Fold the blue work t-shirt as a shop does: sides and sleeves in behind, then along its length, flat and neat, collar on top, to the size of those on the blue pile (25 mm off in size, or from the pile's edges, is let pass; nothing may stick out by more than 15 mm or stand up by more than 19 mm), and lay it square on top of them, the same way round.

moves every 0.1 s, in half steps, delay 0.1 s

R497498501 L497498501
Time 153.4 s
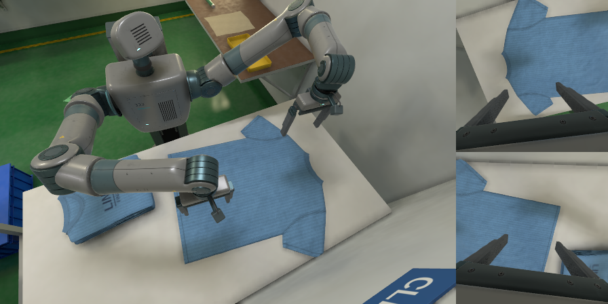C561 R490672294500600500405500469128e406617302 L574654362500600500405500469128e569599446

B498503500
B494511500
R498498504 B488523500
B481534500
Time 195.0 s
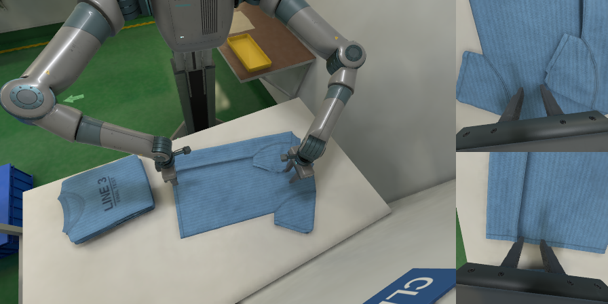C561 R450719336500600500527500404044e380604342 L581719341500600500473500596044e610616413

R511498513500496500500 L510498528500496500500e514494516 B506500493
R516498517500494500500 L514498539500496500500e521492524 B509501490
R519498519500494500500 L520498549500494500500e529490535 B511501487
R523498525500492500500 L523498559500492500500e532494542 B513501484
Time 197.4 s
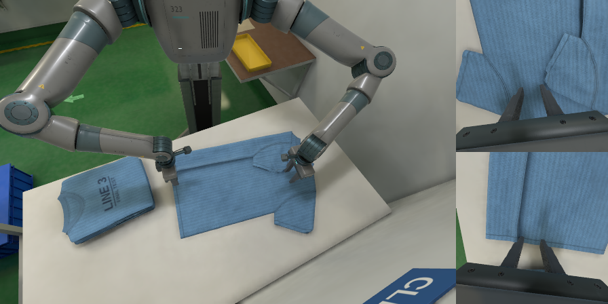C561 R451719336500600500527500404044e378608334 L581719341500600500473500596044e628611400

R500498496 L500498496
R503498486 L503498486
R508498468 L508496468
R513498453 L512496450
R519498433 L518496431
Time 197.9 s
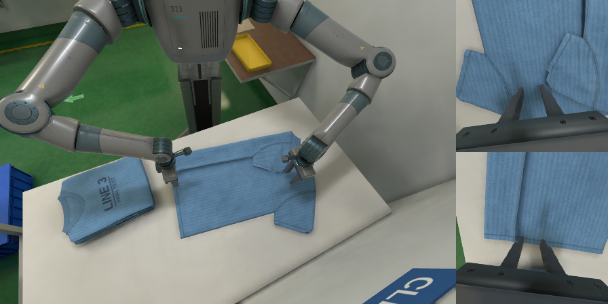C561 R451719334500600500527500404044e378608334 L582719340500600500473500596044e628611399

R522498419500500500503 L521496416500500500503
R525498409 L524496406
R526498403e544494485 L525498405
R527498404e549498485 L526498403
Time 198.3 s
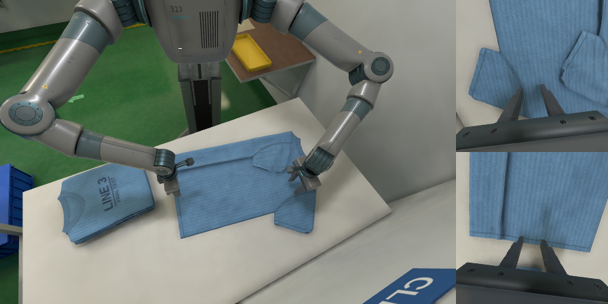C561 R454719322499600501527501404047e382607332 L585719327500600500473499596047e623612393

R526500403e553500485 L526498403
R527502404 L527500401
R526504403 L527502401e437512431
R527508404 L526506403
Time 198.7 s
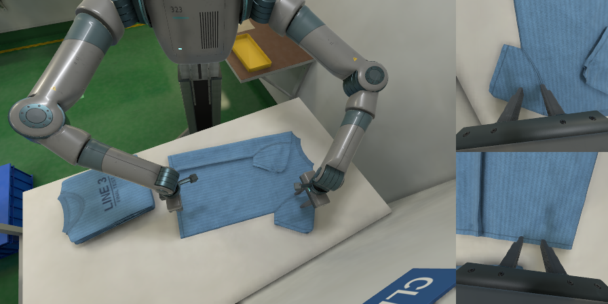C561 R459719307499600501527501404047e390607330 L589719312499600501473499596047e616614384

R526510407 L524508406
R522518419 L521516416
R518522435 L517522432
R511524456 L512524455
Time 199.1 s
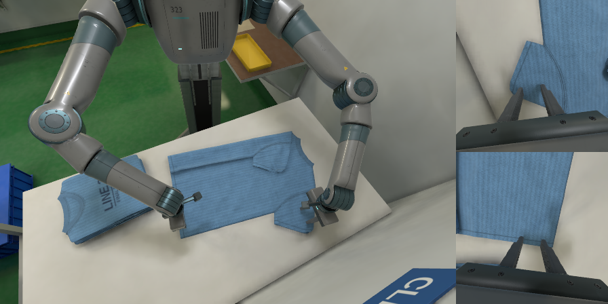C561 R463721291499600501527501404047e399610328 L593721296499600501473499596047e605617373

R507520474 L506520476
R503514490 L502512492
hold
hold
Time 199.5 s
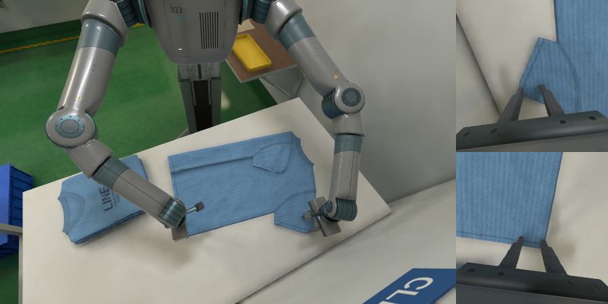C561 R465725286499600501527501404047e405614329 L595725290499600501473499596047e598621368

hold
hold
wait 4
R497500501 L496498503
R497504501 L496502503
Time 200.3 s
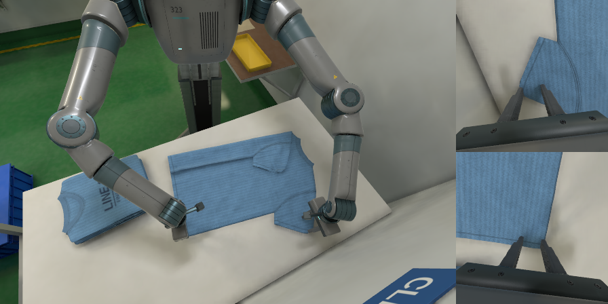C561 R465725285500600500527500404047e405615329 L595725290500600500473500596047e597621368

R498510499 L497508501
R500514500 L499512502
R500516500 L499516502
R499516502 L499516502
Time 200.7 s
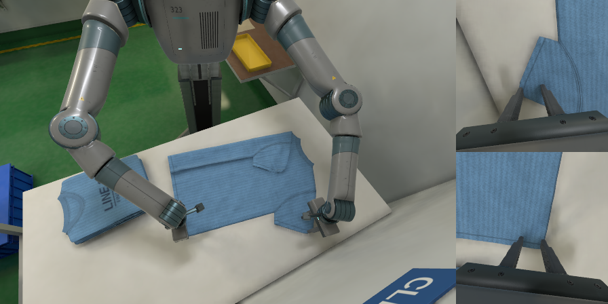C561 R465727285500600500527500404047e405616329 L595726290500600500473500596047e596622368

R499514502 L496514503
R497510501 L498510504
hold
R499502502498500499495 L498502504500500500494
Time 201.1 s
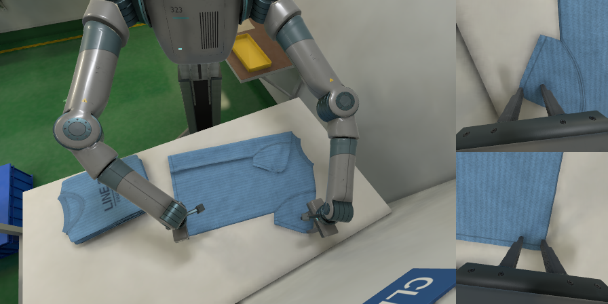C561 R465729285500600500527500404047e406618329 L595729290500600500473500596047e595624367

R498502504 L497502505
R497502505500500500494 L496500507500500500495
R496502507 L494500511
R495502509500500500495 L496500512500500500494
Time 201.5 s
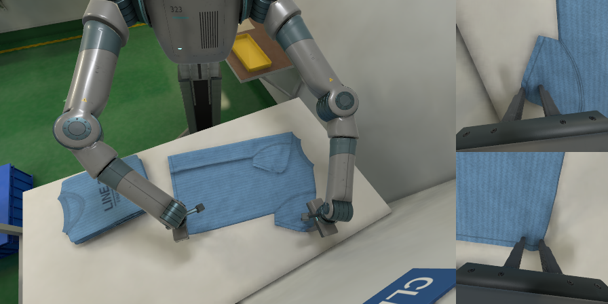C561 R465729285500600500527500404036e406618329 L595729290500600500473500596037e595624367

R494502511e503498499 L495500513
R494502511500500500495 L496500512500500500496
R494502511 L495500513
R496502512500500500495 L496500512501500498494
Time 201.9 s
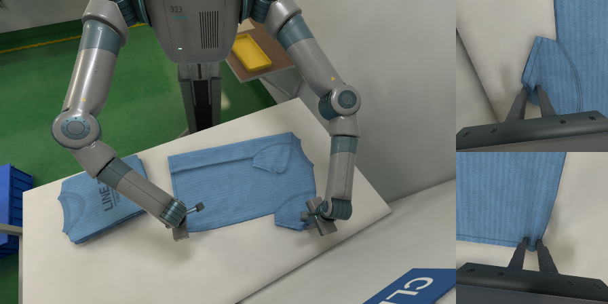C561 R465729286500600500527500404026e406617329 L594729291500600499473501596027e597624369

R495502513 L498500512
R496502512500500500495 L496500512500500500495
R494502511 L496500512
R494502511500500500493 L496502512502500501493
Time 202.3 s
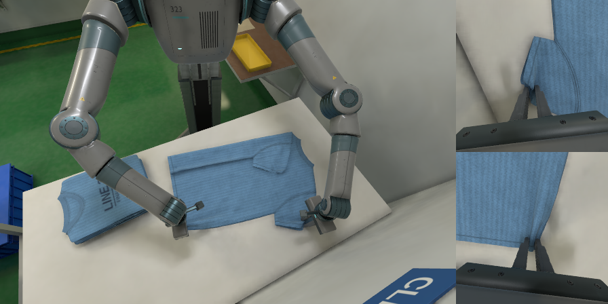C561 R464729287500600500527500404017e405616329 L594729292500600499473501596017e598623369

R494502512 L495500513
R494502512500500500497 L495500513500500500497
R494502512 L495500513500500500500
R494502512 L497500514
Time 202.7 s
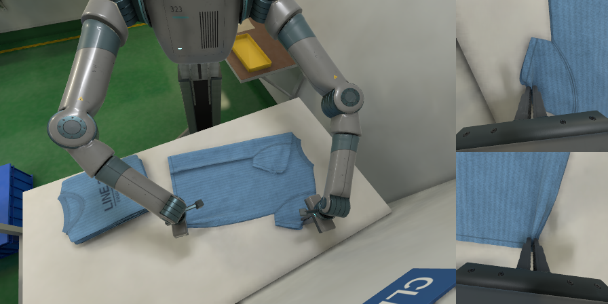C561 R464729289500600500527500404006e404616329 L594729294500600499473501596005e600623371

R494502512 L498502512501500498495
hold
L498500508
R497502505
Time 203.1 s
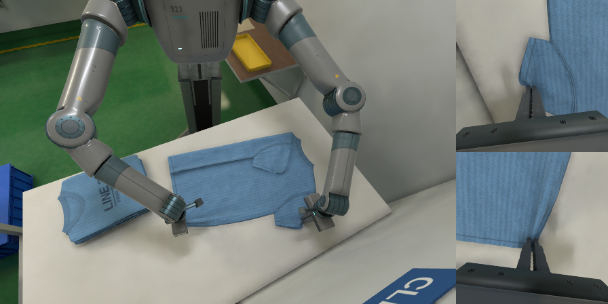C561 R464729290500600500527500404006e403616329 L594729294500600499473501596003e601623371

L497500505502500501500
hold
hold
hold
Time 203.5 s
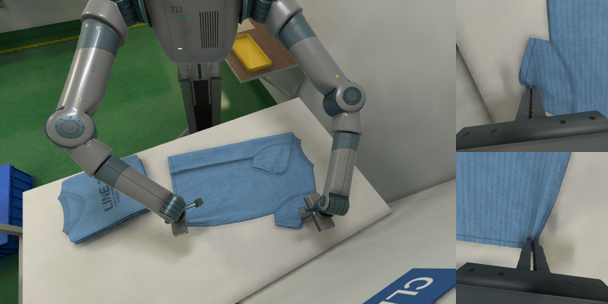C561 R464729290500600500527500404006e403616329 L594729295500600500473500596003e601623371

L497498505
R497500505 L497494505
R497498505498500499500 L496484507
R497494505 L496474507
R497488505496500498500 L497462510e513474500
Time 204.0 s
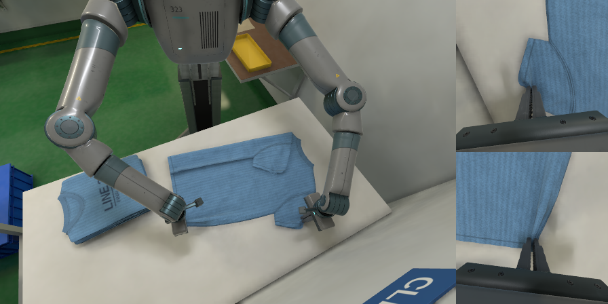C561 R463729290500600499527499404006e402616329 L593727295500600500473500596003e602622372

R496484507496500498500 L497452514
R496480507495500497500 L495442518
R495478509494500499500 L492432523
R494474511492500498500 L491424531498500499500
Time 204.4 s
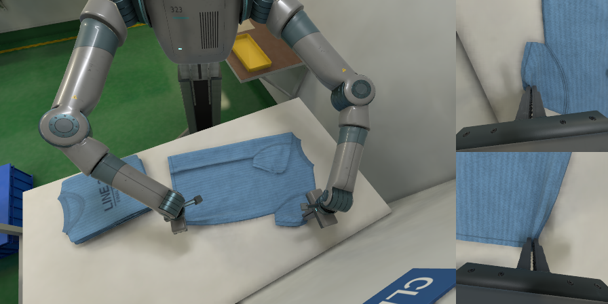C561 R463727291501600497527497404006e400614329 L593721297500600500473500596003e605617373

R495472513492500498500 L488420536
R493474517492500498500 L486420545
R493474519490500497500 L485422551497500501500
R492476520490500497500 L481426558497500501500e547456545
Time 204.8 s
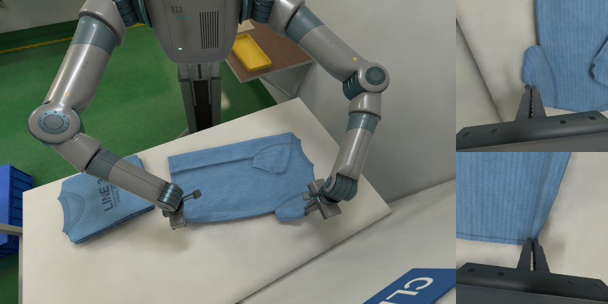C561 R463723293502600493527493404006e396611329 L591709302501600498473502596003e613610379

R493476521490500497500e477480501 L480432564496500500500e546458546
R492478523490500497500e479480501 L477438569496500498500
R492480525488500496495 L478442572495500497500
R492482525488500496500 L476450576495500497500
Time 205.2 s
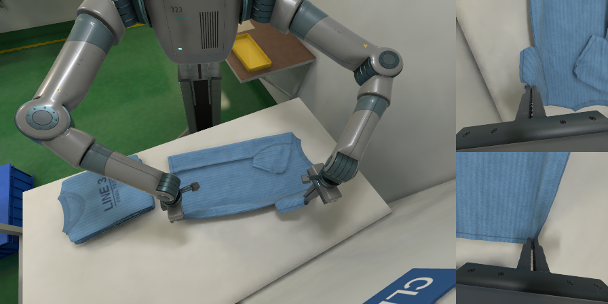C561 R462719296503599487527487405006e392608329 L589698312501600495473505596003e622603387

R491484527488500496500 L476456580494500499500
R490486528488500496500 L475464582494500499500
R491488529487500495500 L475470584492500498500
R491492531487500495500 L474480585492500498500
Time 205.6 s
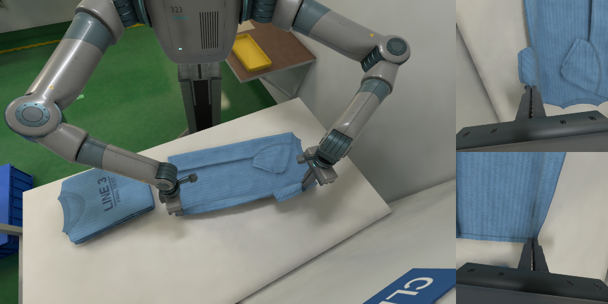C561 R461717300505598481527480406004e387606330 L585692324502600491473509596003e628599397

R491494531485500494500 L473486587490500497500
R491496529485500494500 L473494587490500497500e524496553
R490498528484500496500 L474502585488500496500
R490500528484500496500 L475510584488500496500
